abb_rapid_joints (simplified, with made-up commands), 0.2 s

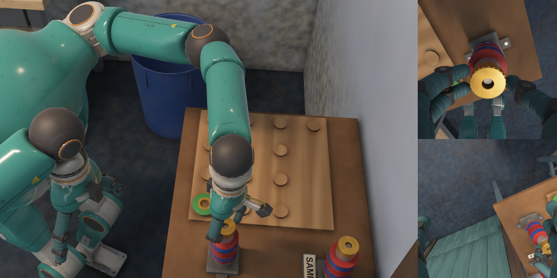R joints 154 80 -83 110 129 -105 -22, 393 -194 299, 0 0 -100, 0 100 0, 126, tips 0 -75 146, 12 74 147, -12 74 147. L joints 134 32 -81 63 -74 95 -32, 573 -25 159, 0 0 -100, -4 -100 0, 39, tips 0 29 145, 12 -27 146, -12 -27 146. Torso joints 359. Base. Camera 768 -486 1089, -28 54 -79, 88 47 1
T_ROB_R: MoveAbsJ [153.9,80.2,-83.3,110.4,128.8,-105.1,-22.3], v10, fine, tool0;
T_ROB_R: g_MoveTo 126.1;
T_ROB_R: Set_thumb [0.0,-74.9,145.6];
T_ROB_R: Set_index [11.5,73.6,146.7];
T_ROB_R: Set_middle [-11.5,73.6,146.7];
T_ROB_L: MoveAbsJ [133.6,32.1,-80.9,62.8,-73.8,95.3,-32.2], v10, fine, tool0;
T_ROB_L: g_MoveTo 38.7;
T_ROB_L: Set_thumb [0.0,28.8,145.1];
T_ROB_L: Set_index [11.5,-27.1,146.2];
T_ROB_L: Set_middle [-11.5,-27.1,146.3];
Set_torso [358.5];
Set_base [0.0,0.0,0.0];

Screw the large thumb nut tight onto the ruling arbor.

T_ROB_L: MoveAbsJ [134.3,32.5,-82.3,63.0,-72.2,94.3,-5.1], v30, fine, tool0;
T_ROB_L: g_MoveTo 38.1;
T_ROB_L: Set_thumb [0.0,27.9,145.0];
T_ROB_L: Set_index [11.5,-27.3,146.2];
T_ROB_L: Set_middle [-11.5,-26.7,146.2];
Set_base [-0.1,0.1,0.0];
